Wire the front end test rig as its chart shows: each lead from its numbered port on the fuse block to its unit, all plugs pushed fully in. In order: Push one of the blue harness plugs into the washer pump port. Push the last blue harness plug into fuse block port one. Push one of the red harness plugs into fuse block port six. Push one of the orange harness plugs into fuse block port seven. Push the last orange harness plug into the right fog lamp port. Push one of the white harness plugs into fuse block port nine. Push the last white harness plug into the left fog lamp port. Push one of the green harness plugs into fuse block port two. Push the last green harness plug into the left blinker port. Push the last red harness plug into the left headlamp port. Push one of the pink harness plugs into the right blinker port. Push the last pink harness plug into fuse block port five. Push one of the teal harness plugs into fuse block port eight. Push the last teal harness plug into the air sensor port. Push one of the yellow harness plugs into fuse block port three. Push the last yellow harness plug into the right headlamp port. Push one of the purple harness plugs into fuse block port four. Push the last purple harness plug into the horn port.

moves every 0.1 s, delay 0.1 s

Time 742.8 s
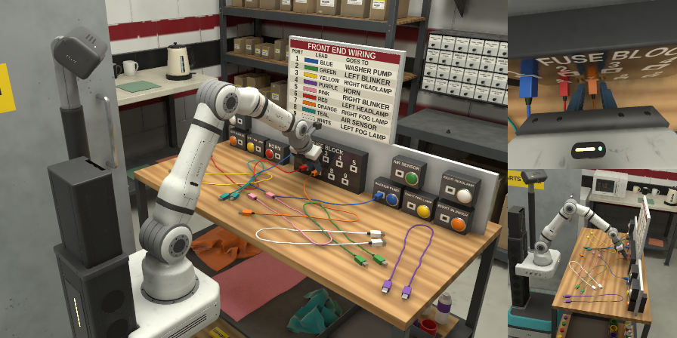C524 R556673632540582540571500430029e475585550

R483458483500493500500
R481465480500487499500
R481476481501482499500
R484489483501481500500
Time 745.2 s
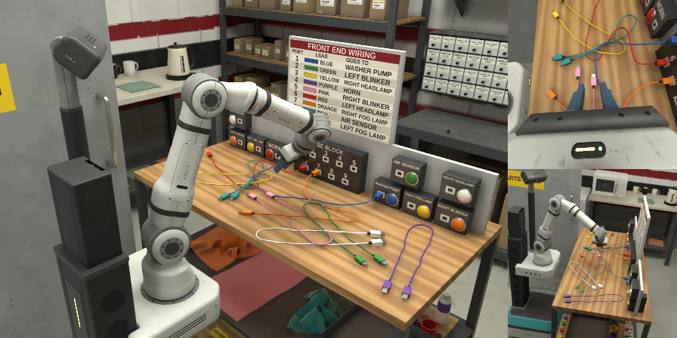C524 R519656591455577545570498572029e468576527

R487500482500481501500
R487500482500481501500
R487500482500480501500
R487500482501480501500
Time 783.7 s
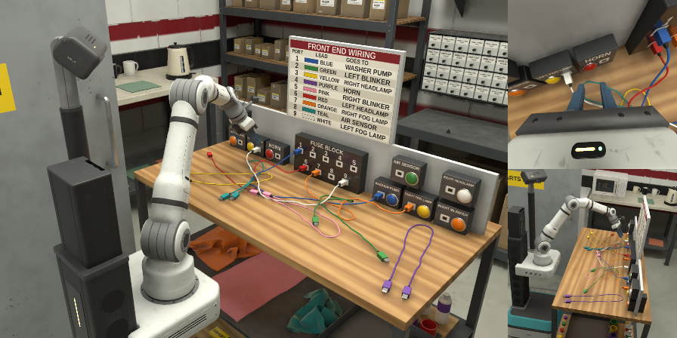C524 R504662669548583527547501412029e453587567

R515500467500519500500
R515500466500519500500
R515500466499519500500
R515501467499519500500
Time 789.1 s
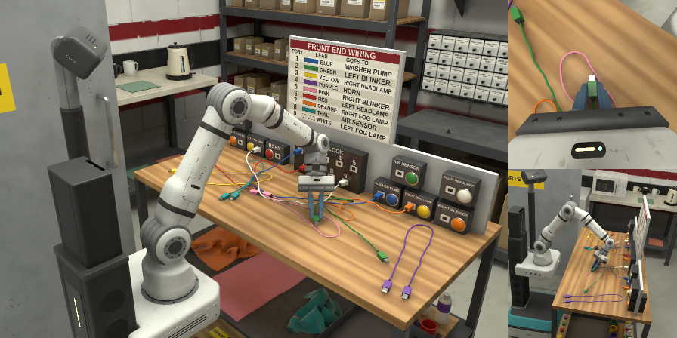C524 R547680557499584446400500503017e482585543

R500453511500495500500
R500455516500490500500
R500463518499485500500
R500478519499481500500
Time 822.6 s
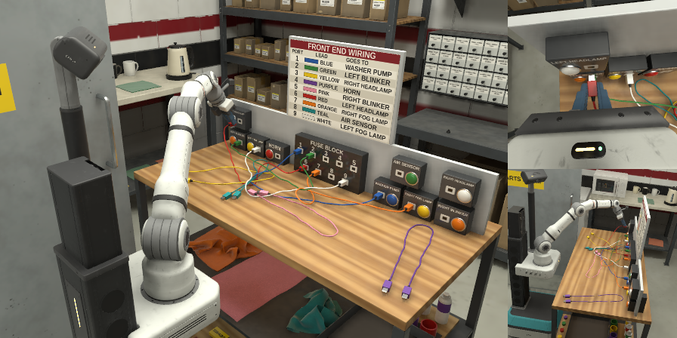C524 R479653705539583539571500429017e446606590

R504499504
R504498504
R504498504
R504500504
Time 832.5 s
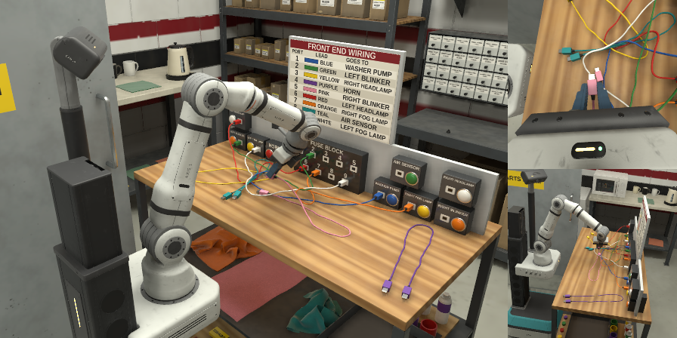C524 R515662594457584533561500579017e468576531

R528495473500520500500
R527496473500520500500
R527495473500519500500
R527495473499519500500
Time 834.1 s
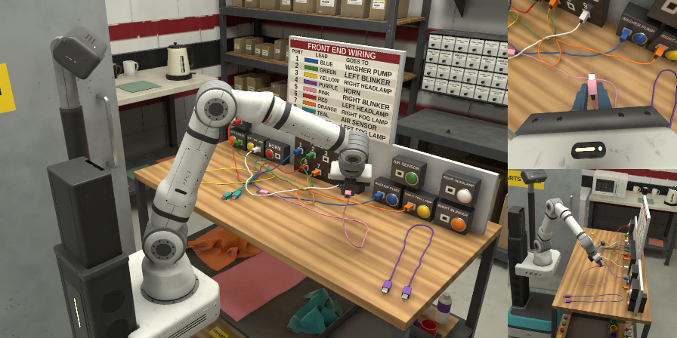C524 R571658552512584553597501477017e477578516

R545505480499519499500
R547507480500519499500
R550511481500518499500
R551515484500515499500
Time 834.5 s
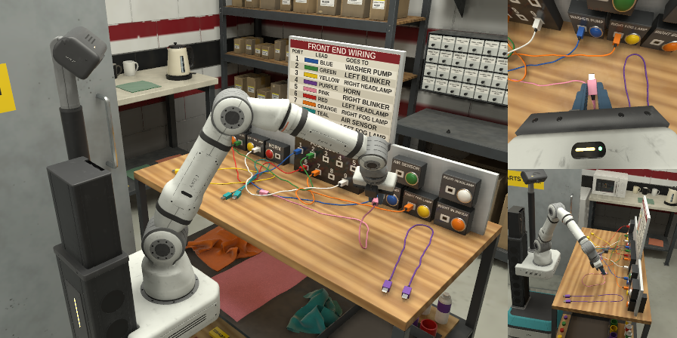C524 R591660543526584547587501451017e488583514

R549516487501512499500
R548518489501509499500
R547519491500507499500
R545518497500506499500
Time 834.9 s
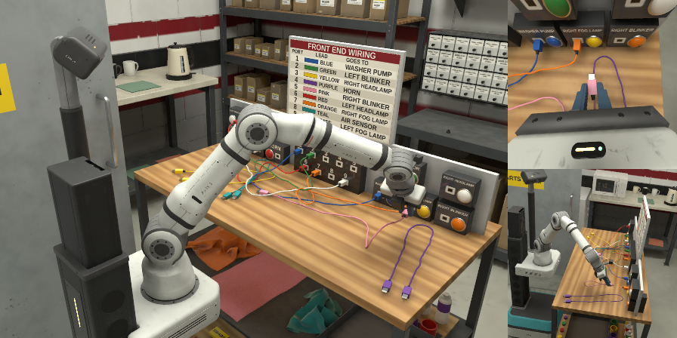C524 R612667538535584543577501436017e503593513

R543517502501506499500
R538516509501504499500
R532514514500502499500
R524510516
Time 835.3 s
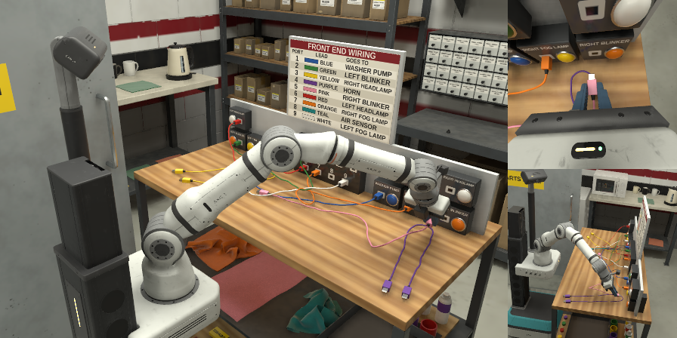C524 R630674538538583540571501430017e517608514

R516506514
R507503507
R502501502
hold
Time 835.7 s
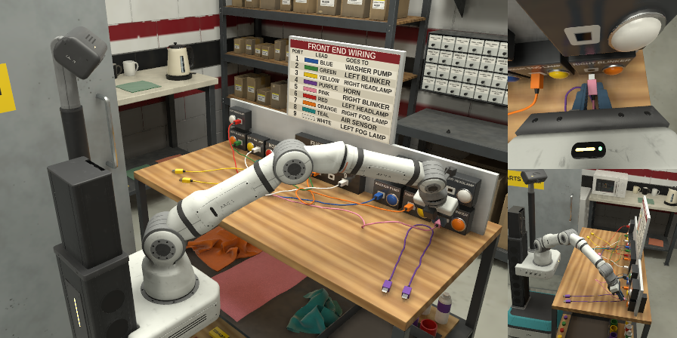C524 R638678543539583540571500430017e523616517

hold
hold
hold
hold
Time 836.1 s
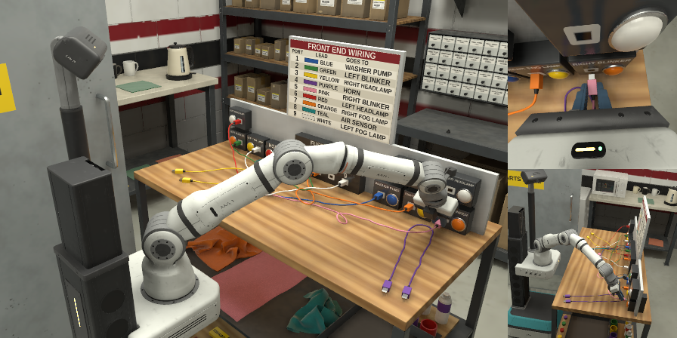C524 R638678543539583540571500430017e523616517

hold
hold
R500499500
R501498502
R503497503
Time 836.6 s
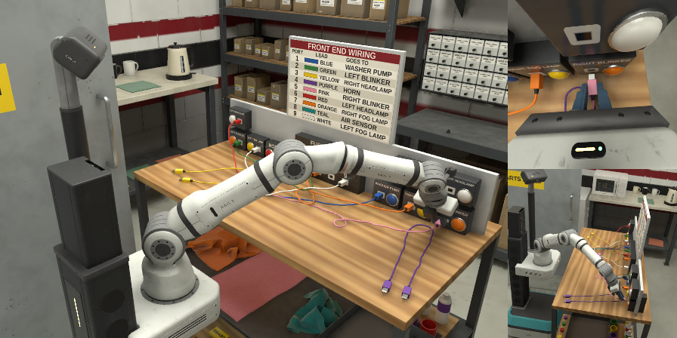C524 R638678543539583540571500430017e523616517

R504497504
R504498504
R504499504500500499500
R504500505
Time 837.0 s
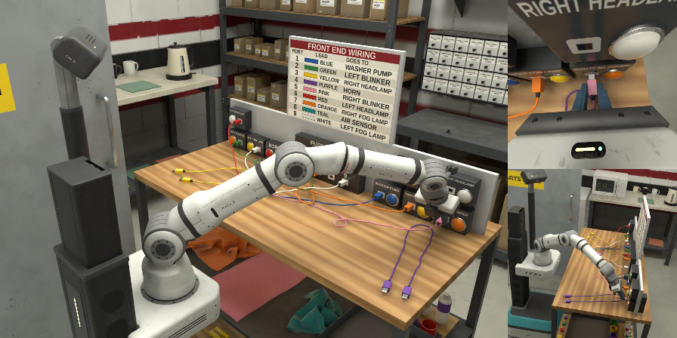C524 R639677545539583540571500430017e524618518

R505501505
R505501506
R505501506
R506501508
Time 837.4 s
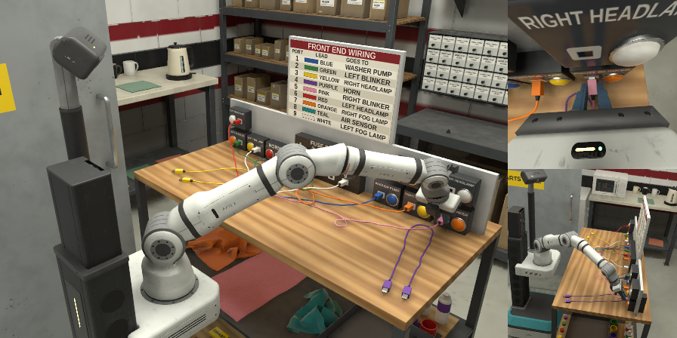C524 R640676546539583539571500430017e525620518

R508501509
R508501509
R500501501500500500500
R500501501501500499500
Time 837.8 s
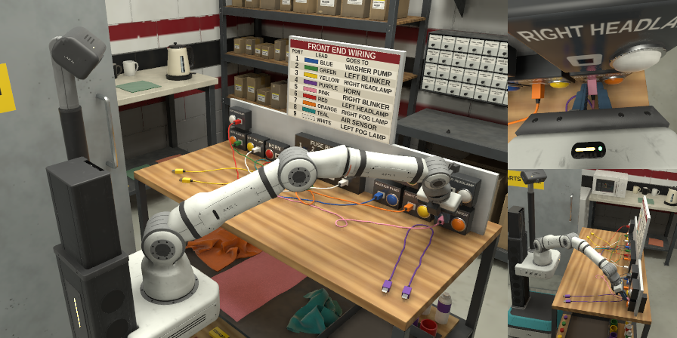C524 R641676547538584539571500429017e527623519

hold
hold
hold
hold
R500501501501500499500
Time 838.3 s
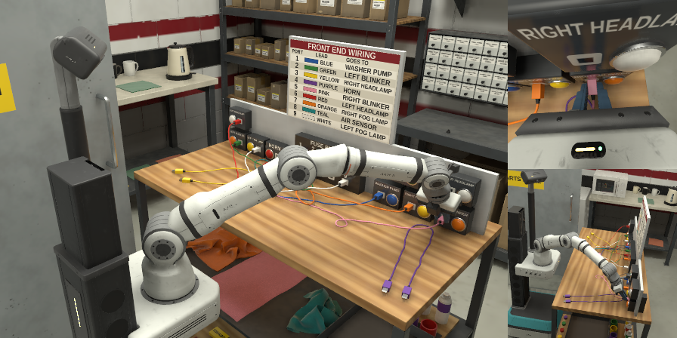C524 R641676547539583539571500429017e526621519

R499501500
hold
hold
hold
R501500502
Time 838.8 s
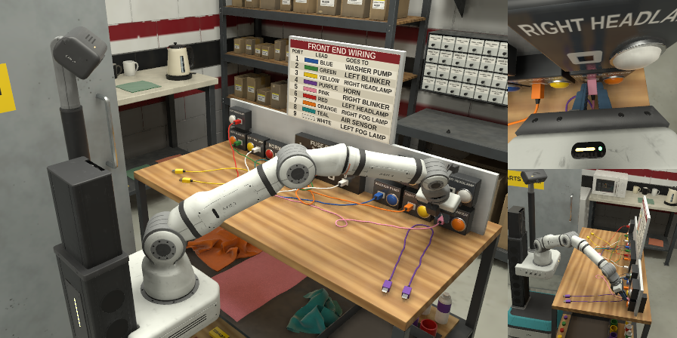C524 R641677547540582540570500429017e525620519

R503501503
R504501505
R505501506
R501501501500500500500
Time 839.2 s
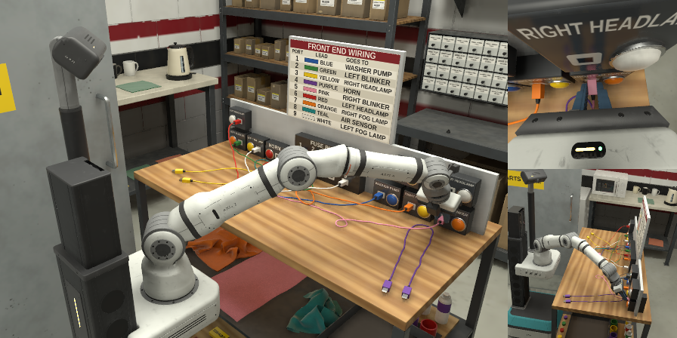C524 R641676547539583539571500429017e526622519

hold
hold
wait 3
R500500500
hold
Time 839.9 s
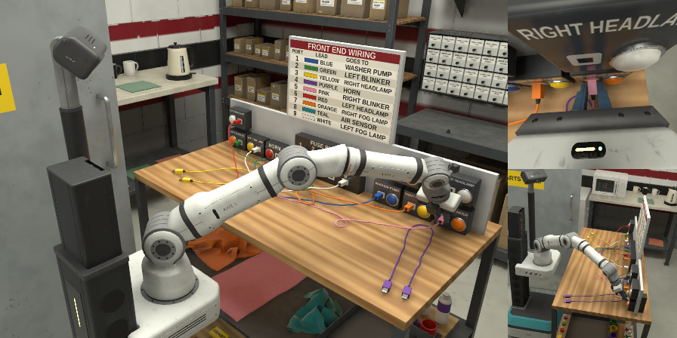C524 R641676547539583539571500429017e526621519

hold
hold
hold
R500500500500500500512
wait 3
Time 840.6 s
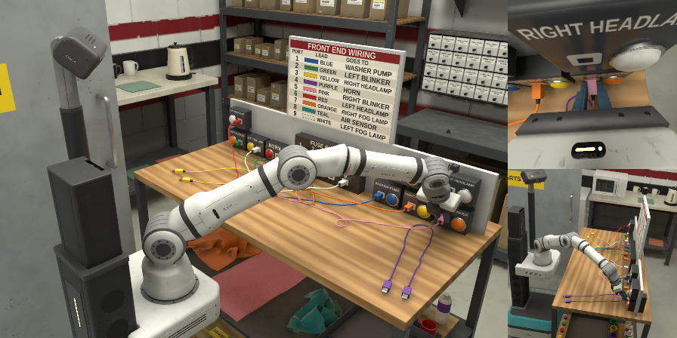C524 R641676547539583539570500429018e526621519

hold
hold
R497495498
R491487494501499499500
R479480494501495499500
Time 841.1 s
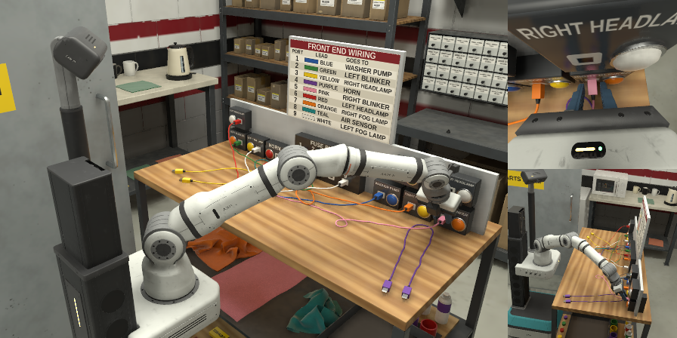C524 R641676546539583539570500429029e526620519

R465476497500490500500
R457480506500486500500
R456488515500483500500
R458497521499481500500
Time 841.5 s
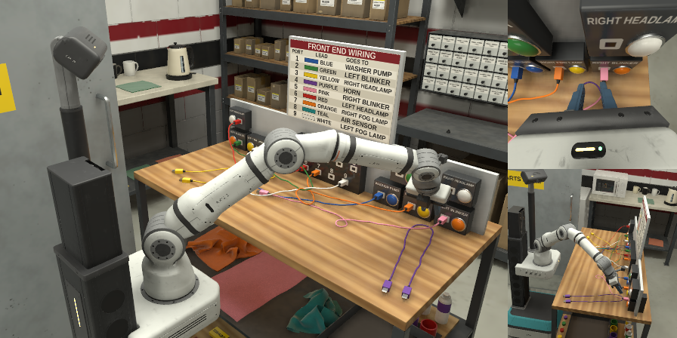C524 R628668546535582545579500439029e516607516

R459500524499480500500
R458500524500480500500
R459500523500480501500
R459500523500480501500
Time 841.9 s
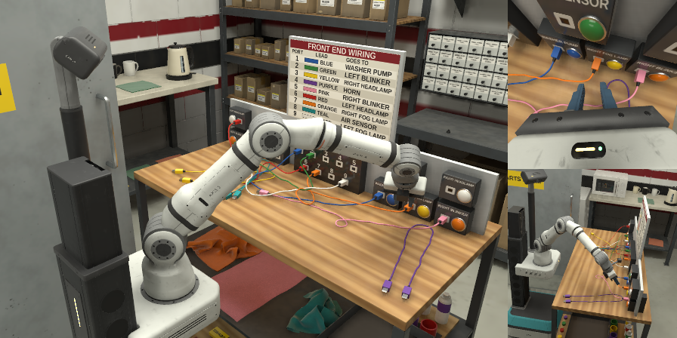C524 R610667555522583552593499463029e507598518

R459500523500480500500
R458500522499481500500
R459500522499481500500
R459500522500480501500
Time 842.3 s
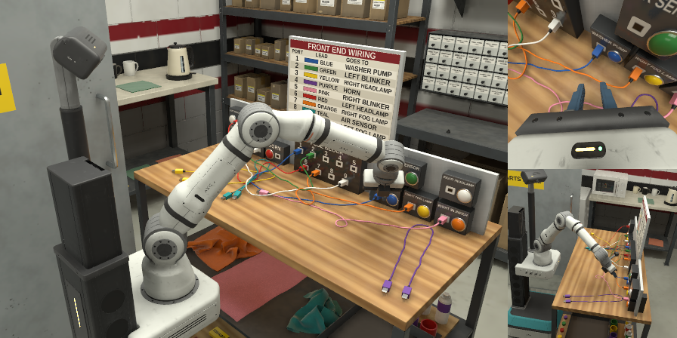C524 R592667564506583555600499491029e501592521

R459500522500480501500
R459500521500480500500
R459500521500481500500
R459500521500481500500
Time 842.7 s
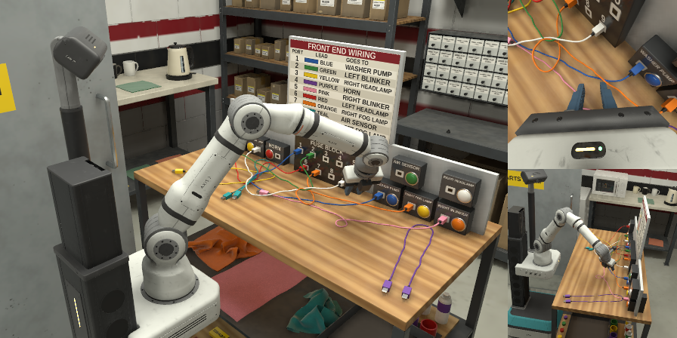C524 R575667573490583555598499520029e495588525

R459500522499481500500
R459500521499480500500
R459500520500480500500
R459501520500481500500
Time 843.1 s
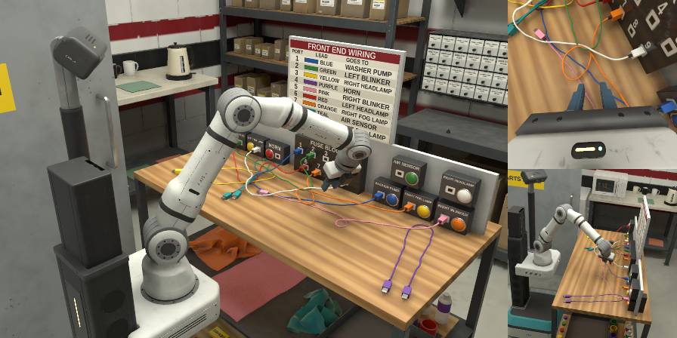C524 R557667582476584549589499546029e489585529

R459500521500481500500
R459500521500481500519
R460500520500481501500
R460500520500480500500
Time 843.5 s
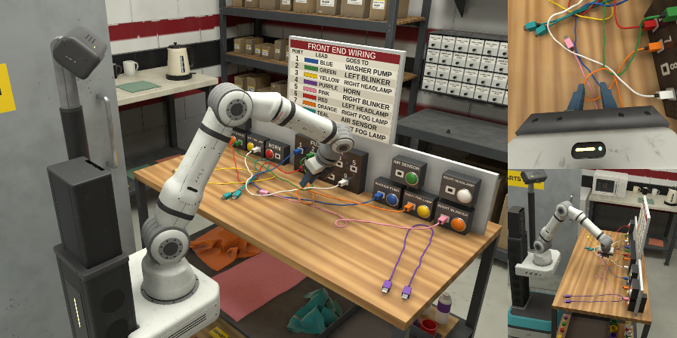C524 R540668590463584540572498569029e483583533

R459502520499480500500
R460506519499482500500
R464511518500485500500
R472515514500489500500
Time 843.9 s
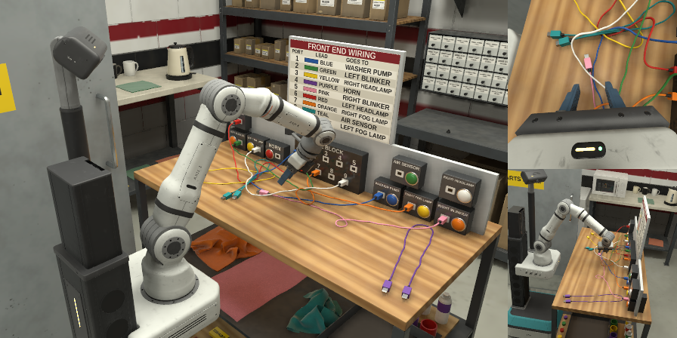C524 R522669598454584527550499587048e478582538

R482516509
R491512504500498501500
R497505501
hold
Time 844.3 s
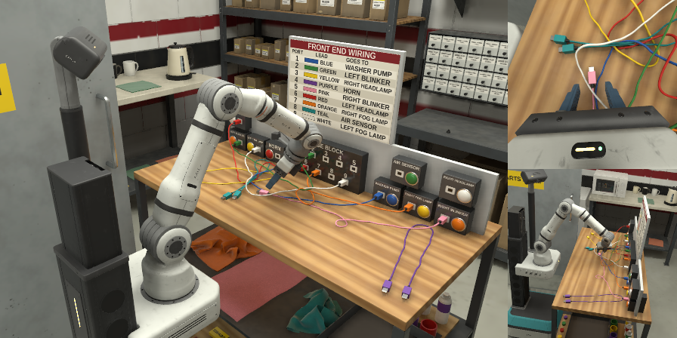C524 R514675602451584522541499591048e477582541

hold
R492502499500498500470
R482505498500496500500
R472508497500493500500
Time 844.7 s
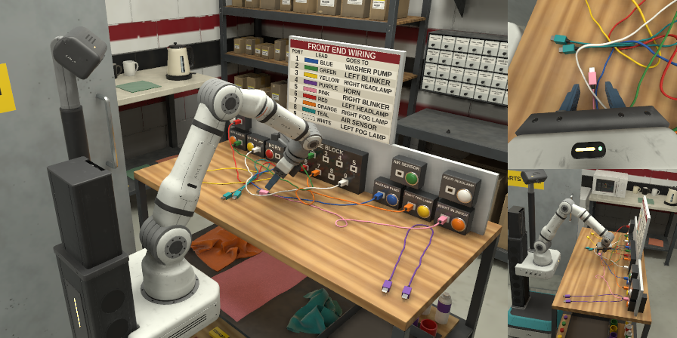C524 R513676602450584522539500592047e476582541

R467511496500491499500
R470513498500493499500
R477513500500495500500
R485512501
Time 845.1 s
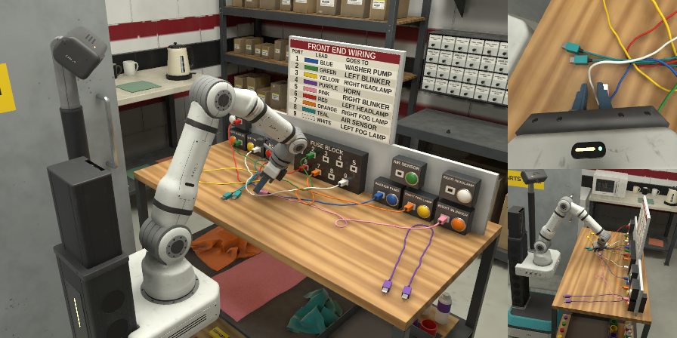C524 R500680601449585516530499596018e471580541

R491511502
R496506502
hold
hold
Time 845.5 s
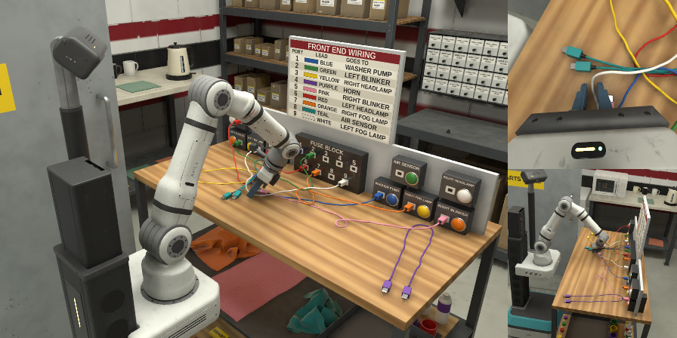C524 R496685602448584515527499596018e471580543

R500500499500500500482
hold
hold
hold
hold
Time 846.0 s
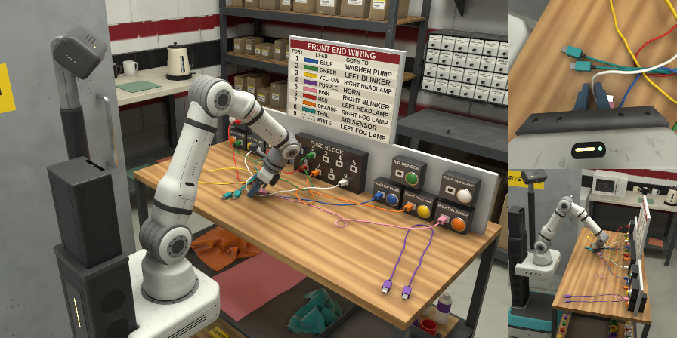C524 R496685602448584515527499596008e471580543

hold
R500498501
R501489505
R503481512500502500500
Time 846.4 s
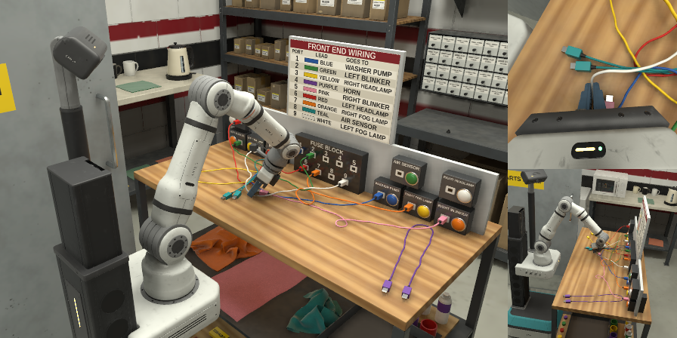C524 R496684602448584515527499596003e471580543

R507482527500507500500
R512490541501511500500
R514499546501513501500
R513504542501513501500
